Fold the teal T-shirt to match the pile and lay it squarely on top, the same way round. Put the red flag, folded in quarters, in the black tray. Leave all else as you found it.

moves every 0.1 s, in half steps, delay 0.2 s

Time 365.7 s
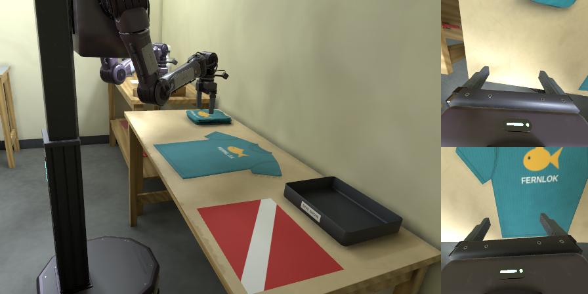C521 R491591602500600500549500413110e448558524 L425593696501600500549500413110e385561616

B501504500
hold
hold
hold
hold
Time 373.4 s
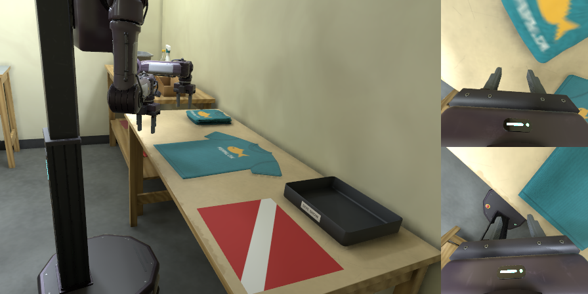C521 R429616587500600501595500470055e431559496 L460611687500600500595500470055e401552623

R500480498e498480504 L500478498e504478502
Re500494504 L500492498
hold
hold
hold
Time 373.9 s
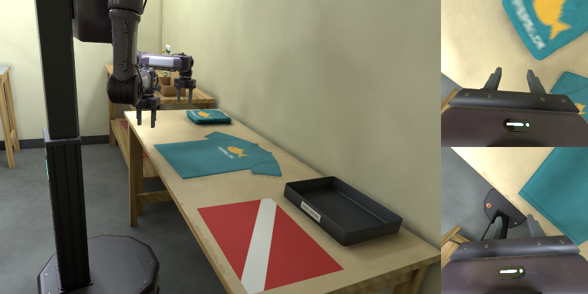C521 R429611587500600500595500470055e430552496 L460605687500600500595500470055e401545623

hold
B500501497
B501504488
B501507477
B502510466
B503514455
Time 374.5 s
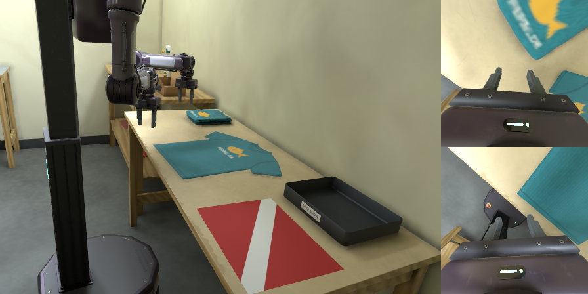C521 R430611587500600501595500467055e430552496 L463605686501600500595500468055e402545623

R498498498 B503517446
B504519439
B505520433
B505521428
B505522425
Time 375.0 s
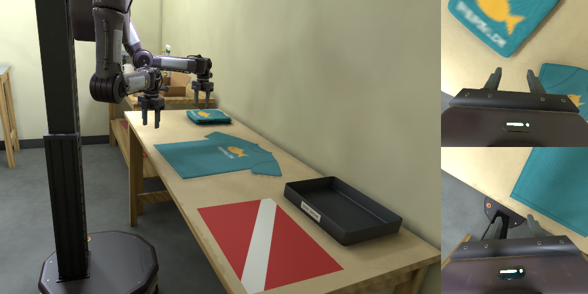C521 R435610586500600501586500449055e418552497 L487605677501600500586500450055e414545627

B505523424
B505523425
B505522427
B505520432
B504519438
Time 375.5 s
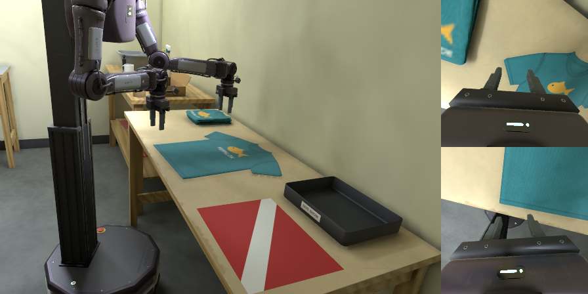C521 R442610583500600500568500427055e400552503 L519605655501600500568500427055e434545628

B503517445
B503514454
L496496500500500500500 B502510464
B501507475
B501504486
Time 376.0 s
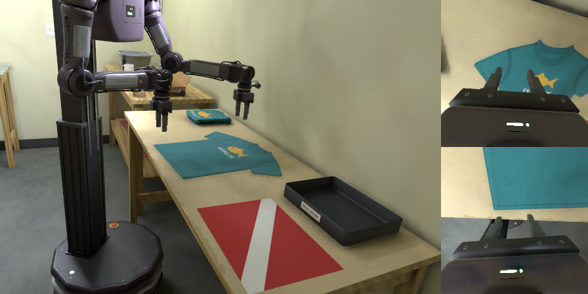C521 R447610580500600500551500414055e388552511 L537605633500600500551500414055e449545625

L496498498
hold
hold
hold
R498506498 L498506498
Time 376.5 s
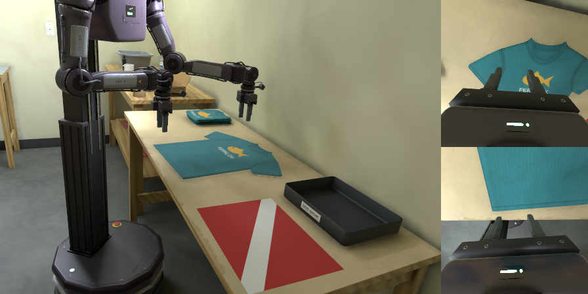C521 R447610579500600500548500412055e385552512 L539605629500600500548500412055e452545624

R498514498 L500518498
R498524496 L500530496
R500534496 L502538496
R500540496 L502546494
R498542496500502500500 L502552496500502500500
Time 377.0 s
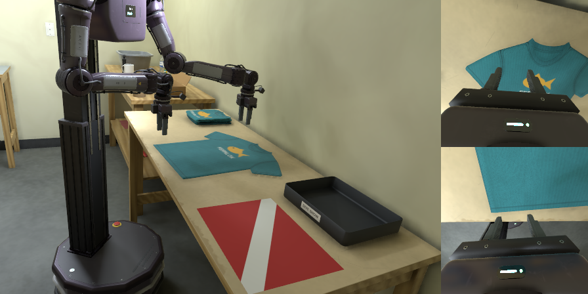C521 R447615579500600500548500412055e386552512 L540611629500600500548500412055e453544622

R498544496 L502554496
R500544496 L502554496
R500542496 L502548496
R498536496 L500542496
R496526496500500500500 L500530498
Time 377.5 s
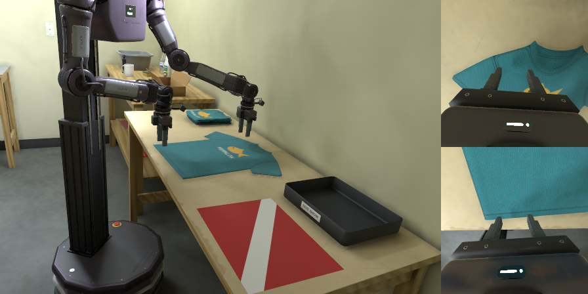C521 R448627578500600500547500412055e387552513 L541626628500600500547500412055e458541619

R496518498 L500520498
R498508500 L498508498
hold
hold
hold
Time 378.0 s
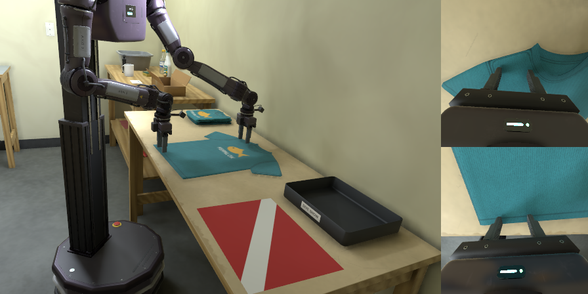C521 R448633578500600500547500412055e388552514 L542633628500600500547500412055e462539619

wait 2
R498502498 L498500498
R498504498
R498506500 L498500500
R498506500 L496500500
R498506498 L496502500
R498506498 L496502498
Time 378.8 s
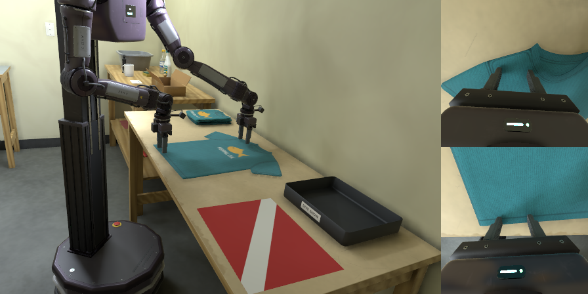C521 R448634578500600500547500412055e388552514 L542633627500600500547500412055e462538619

R498506500 L498502498
R498506498 L498504500
R498506498 L496504500
L498504500
L498506500
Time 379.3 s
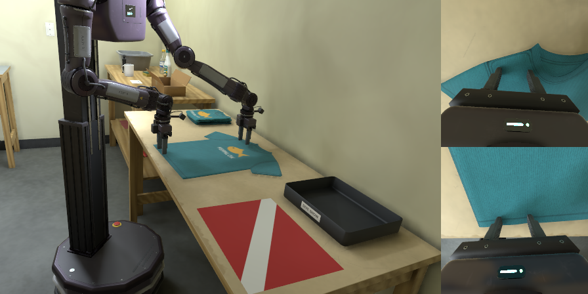C521 R448635578500600500547500412055e389552515 L542635627500600500547500412055e463538619

hold
L496504500
hold
hold
R498504498500500500492 L496504500500502500491
hold
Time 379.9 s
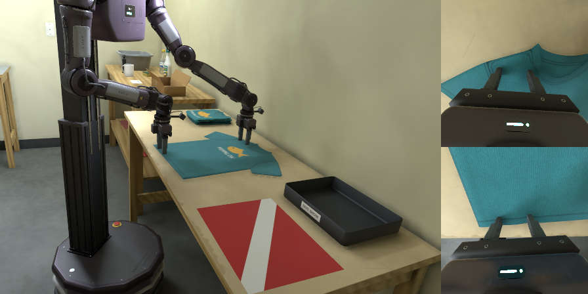C521 R448635578500600500547500412055e389553515 L542635627500600500547500412055e464537620

hold
R498506498 L496502500
hold
hold
R498506498500500500493 L496502500500500500494
hold
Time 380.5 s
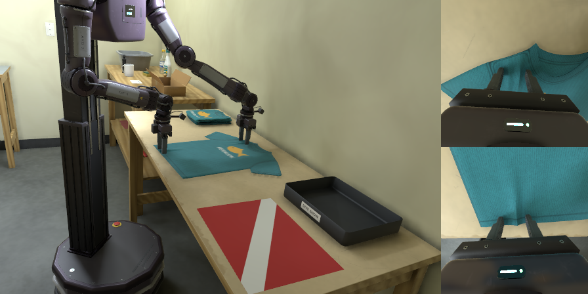C521 R448635578500600500547500412047e389553515 L542635627500600500547500412046e464537620

hold
hold
R496504498500500500492 L496502500500500500492
hold
R496506496
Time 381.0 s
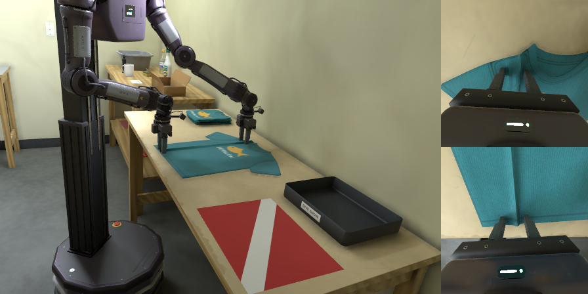C521 R448635578500600500547500412034e389553515 L542635627500600500547500412034e464538620

hold
R496506496500500500493 L496500500500500500493
hold
L496502498
hold
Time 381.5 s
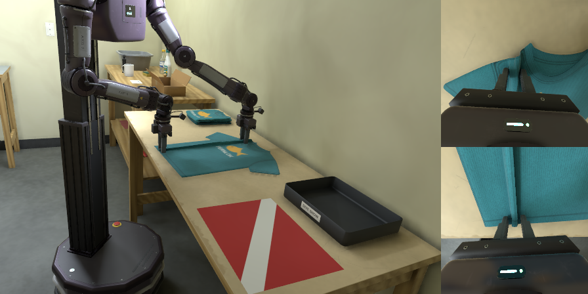C521 R448635578500600500547500412026e389553515 L542635627500600500547500412026e463538620

R496506498498500500493 L496502500500500500492
hold
hold
hold
R496506496500500500492 L496502500500500500493
hold
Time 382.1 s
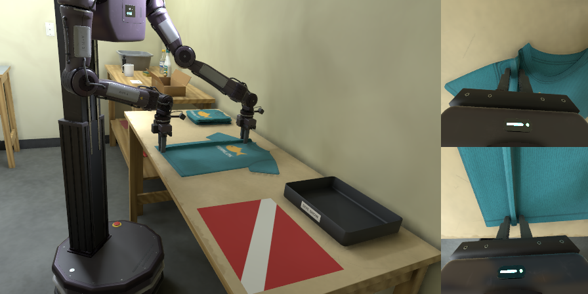C521 R448635578500600500547500412020e389553515 L542635627500600500547500412019e464538620

hold
hold
R496506496500500500494 L496500500502500500494
R496506496500500500494 L496502500502500500494
L496502498
hold
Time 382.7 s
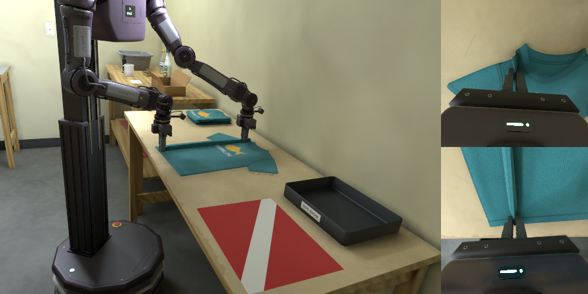C521 R448635578500600500547500412006e389553515 L542635627500600500547500412005e463538620

hold
R496506498500500500490
hold
hold
hold
hold
hold
hold
hold
hold
hold
hold
hold
hold
hold
hold
hold
hold
hold
hold
hold
hold
R496504498
hold
R496506498
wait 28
Re488500518
Re479500528
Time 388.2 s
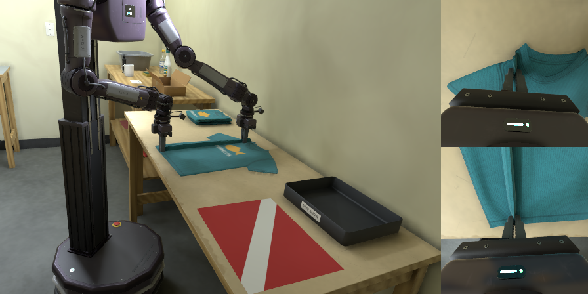C521 R448635578501600500547500412004e389553515 L542635627500600500547500412005e463538620

Re481500528
Re485500530
Re487498532
Re487496536
Re487496540
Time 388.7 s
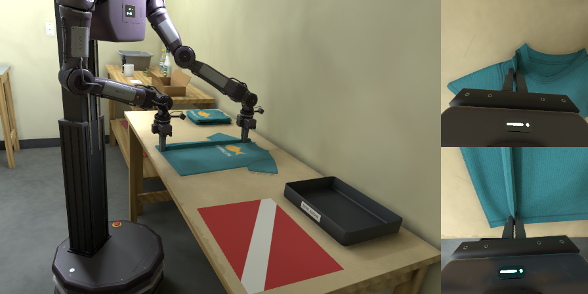C521 R448635578500600501547500412004e384552520 L542635627500600500547500412005e464538620

R496504496e489496538
R496498494e496496520 L498492496
R496488492 L500480494
R498478490 L502470490
R500474490 L500464486
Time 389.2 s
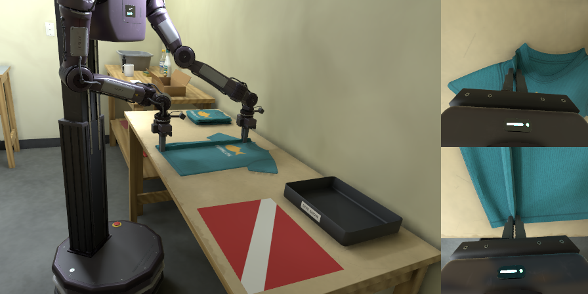C521 R448634577500600500547500412004e381551528 L542634627500600500547500412005e463538619

R500470488 L502458484
R504468486 L506456484498500500500
R506466484498500502500 L506456482
R506466484 L508454480
R508466480 L508452476
